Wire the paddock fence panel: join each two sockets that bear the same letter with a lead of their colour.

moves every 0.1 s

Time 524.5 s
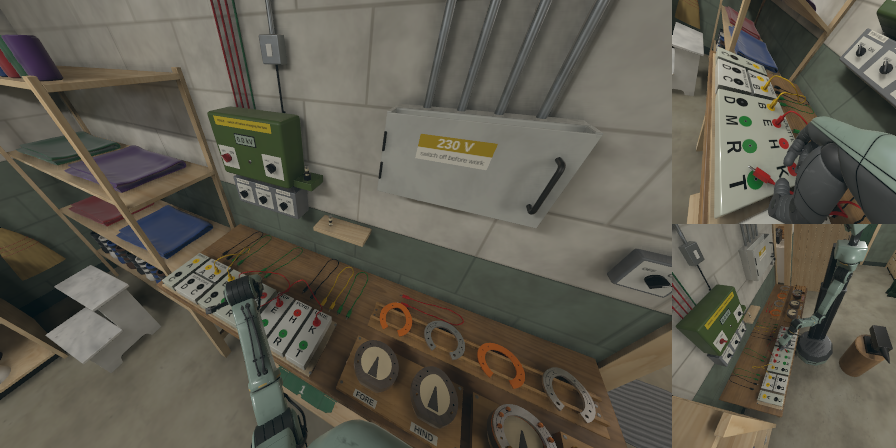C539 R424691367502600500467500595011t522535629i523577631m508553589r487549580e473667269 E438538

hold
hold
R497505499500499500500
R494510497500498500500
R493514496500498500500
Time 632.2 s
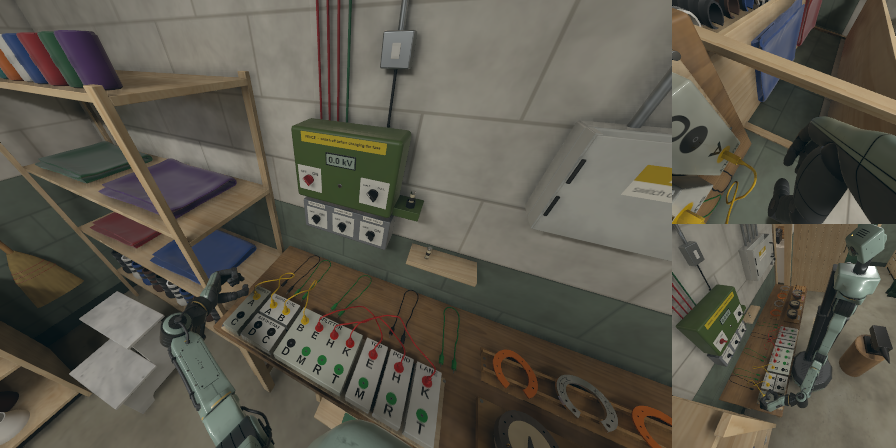C539 R419674381575534556440499580011t522535629i523578631m508552589r487548579e457663266 E438538

R524494527484506524500
R527498529483507526500
R527499530482507526500
R527500530481506527500
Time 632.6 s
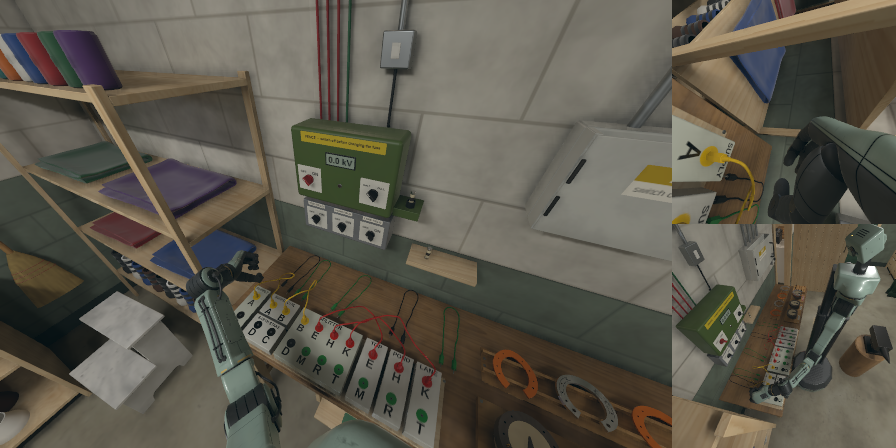C539 R430674392560572535449500586011t522535629i523578631m508552589r487548579e459657280 E438538

R529501531481507528500
R530501531481507528500
R529504529483506526500
R527509527485506523500
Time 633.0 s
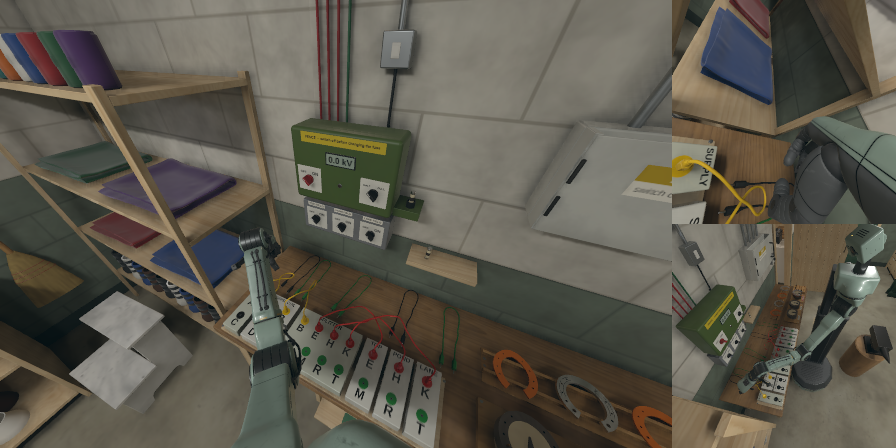C539 R441676405526596506457507590011t522535629i523578631m508552589r487548579e469647299 E438538

R520518520488505518500
R513526512492503513500
R505535504496502507500
R500540499
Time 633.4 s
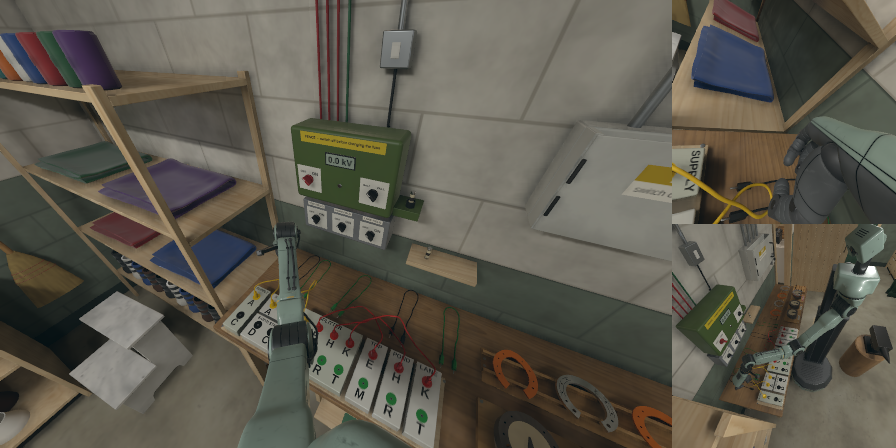C539 R447686410506599491460511591011t522535629i523578631m508552589r487548579e476641307 E438538

R497540496
R497535496501500500500
R498525497
R499516497
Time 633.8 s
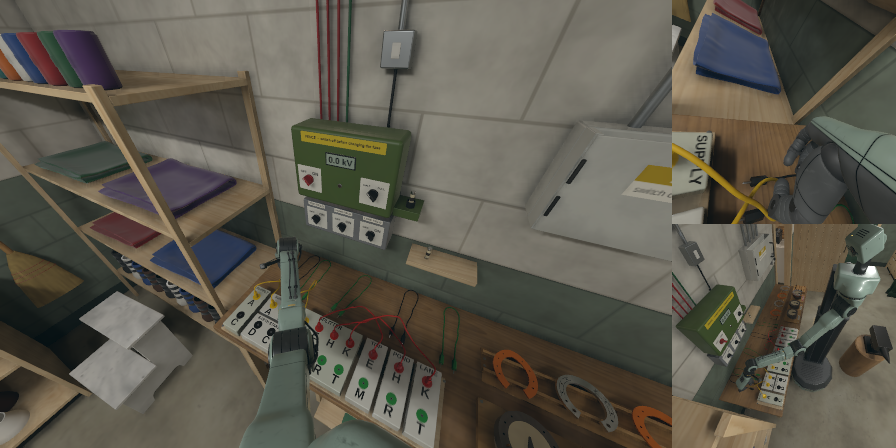C539 R447701409506599491460511591011t522535629i523578631m508552589r487548579e477644305 E438538

R499507498
R499502499
hold
hold
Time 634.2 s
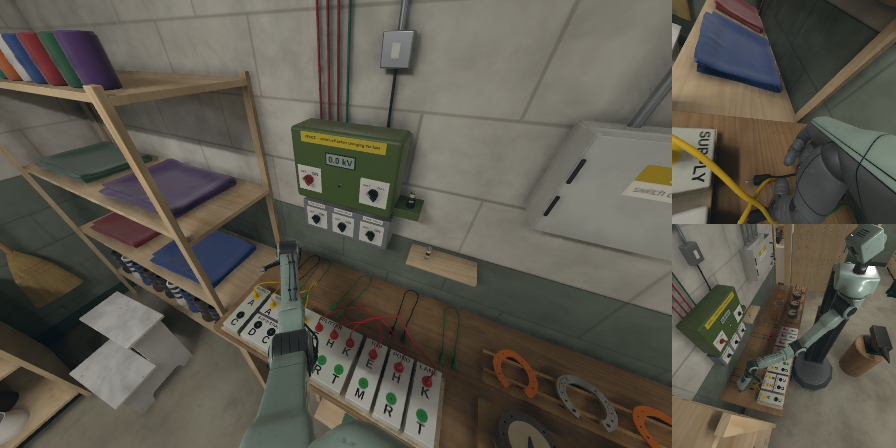C539 R447703409506599491460511591011t522535629i523578631m508552589r487548579e477644304 E438538

R498505498500499500500
R496510495500498500500
R495515493500498500500
R496517493500498501500
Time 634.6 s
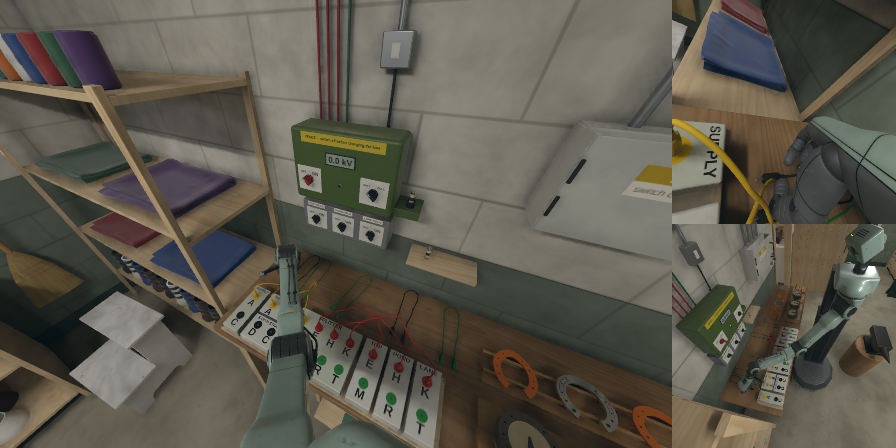C539 R445708407506599491458511590011t522535629i523578631m508552589r487548579e476645303 E438538

R497516495
R499511499
R500508500
R500505500t500501500
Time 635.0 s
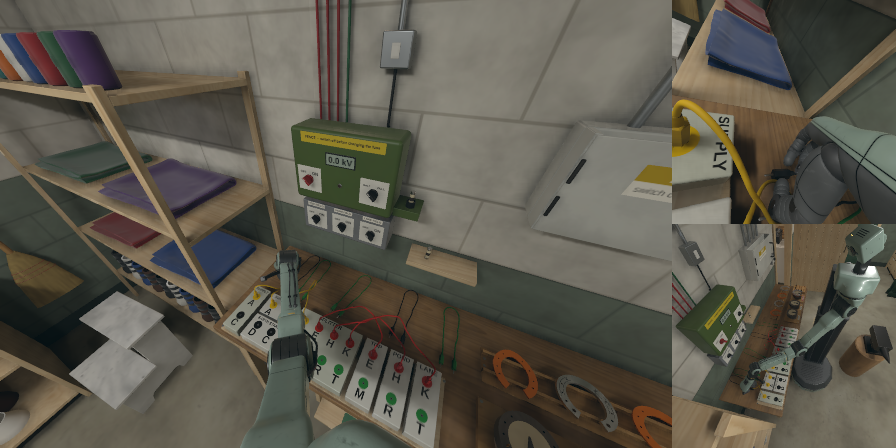C539 R444713406505599491457510590012t522535629i523578631m508552589r487548579e476646302 E438538

R500503500
hold
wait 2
Rt500503500i501496500
Rt500505500i501495500
